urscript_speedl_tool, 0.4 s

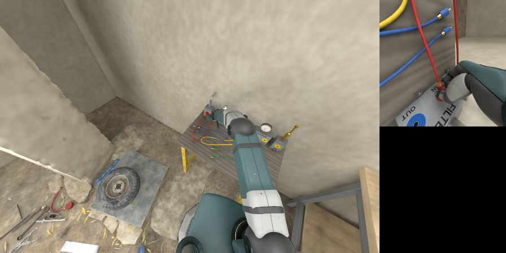R 215 805 702, 57 71 41, -79 35 50, 2, tips 15 35 123, 16 60 124, 7 45 63. Base. Camera 856, 0 79 61, 100 0 0

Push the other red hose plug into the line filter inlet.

speedl(in_tool([0.002, 0.000, 0.004, 0.00, 0.00, 0.00]), a=5)
rq_move(255)
set_thumb([0.001, 0.008, -0.003])
set_index([0.002, -0.009, -0.002])
set_middle([0.000, 0.000, 0.000])
set_base([0.000, 0.000, 0.000])
